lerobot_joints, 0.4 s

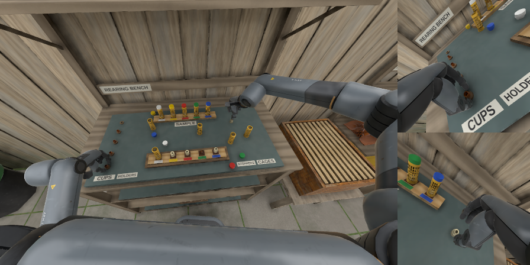R joints 78 58 -90 81 -112 42 -132, 655 -151 103, -1 0 -100, 99 11 -1, 38, tips 17 20 124, 26 74 125, 6 74 124, -13 40 66. L joints -32 18 22 130 35 -68 -9, 349 453 37, 0 0 -100, -100 -8 0, 11, tips 17 -27 123, 25 -65 125, 6 -44 75, -13 -40 67. Torso joints 734. Base. Head 3 53. Camera 124 4 621, 60 3 -80, 5 -100 0
{"right_j1.pos": 78.3, "right_j2.pos": 57.8, "right_j3.pos": -89.6, "right_j4.pos": 81.5, "right_j5.pos": -112.2, "right_j6.pos": 42.0, "right_j7.pos": -131.7, "right_grip.pos": 39, "right_thumb_x.pos": 17.0, "right_thumb_y.pos": 19.8, "right_thumb_z.pos": 123.8, "right_index_x.pos": 26.0, "right_index_y.pos": 74.1, "right_index_z.pos": 124.7, "right_middle_x.pos": 5.6, "right_middle_y.pos": 73.7, "right_middle_z.pos": 124.4, "right_ring_x.pos": -13.1, "right_ring_y.pos": 40.2, "right_ring_z.pos": 66.4, "left_j1.pos": -31.5, "left_j2.pos": 17.6, "left_j3.pos": 22.2, "left_j4.pos": 130.1, "left_j5.pos": 34.6, "left_j6.pos": -68.4, "left_j7.pos": -9.0, "left_grip.pos": 11, "left_thumb_x.pos": 17.0, "left_thumb_y.pos": -27.3, "left_thumb_z.pos": 123.5, "left_index_x.pos": 25.2, "left_index_y.pos": -65.2, "left_index_z.pos": 125.1, "left_middle_x.pos": 5.6, "left_middle_y.pos": -44.2, "left_middle_z.pos": 75.2, "left_ring_x.pos": -13.1, "left_ring_y.pos": -40.4, "left_ring_z.pos": 66.7, "t1.pos": 734.4, "forward.pos": 0.0, "left.pos": 0.0, "turn_left.pos": 0.0, "pan.pos": 3.1, "tilt.pos": 53.0}

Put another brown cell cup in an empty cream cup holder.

{"right_j1.pos": 76.2, "right_j2.pos": 56.2, "right_j3.pos": -90.0, "right_j4.pos": 77.6, "right_j5.pos": -114.0, "right_j6.pos": 39.8, "right_j7.pos": -130.5, "right_grip.pos": 40, "right_thumb_x.pos": 17.2, "right_thumb_y.pos": 19.9, "right_thumb_z.pos": 123.8, "right_index_x.pos": 26.1, "right_index_y.pos": 74.1, "right_index_z.pos": 124.6, "right_middle_x.pos": 5.6, "right_middle_y.pos": 73.7, "right_middle_z.pos": 124.7, "right_ring_x.pos": -13.2, "right_ring_y.pos": 40.0, "right_ring_z.pos": 66.2, "left_j1.pos": -31.5, "left_j2.pos": 17.6, "left_j3.pos": 22.2, "left_j4.pos": 130.1, "left_j5.pos": 34.6, "left_j6.pos": -68.4, "left_j7.pos": -9.0, "left_grip.pos": 11, "left_thumb_x.pos": 17.0, "left_thumb_y.pos": -27.7, "left_thumb_z.pos": 123.1, "left_index_x.pos": 25.1, "left_index_y.pos": -65.5, "left_index_z.pos": 124.8, "left_middle_x.pos": 5.6, "left_middle_y.pos": -44.2, "left_middle_z.pos": 75.4, "left_ring_x.pos": -13.1, "left_ring_y.pos": -40.4, "left_ring_z.pos": 66.8, "t1.pos": 734.4, "forward.pos": 0.0, "left.pos": 0.0, "turn_left.pos": 0.0, "pan.pos": 3.3, "tilt.pos": 53.0}
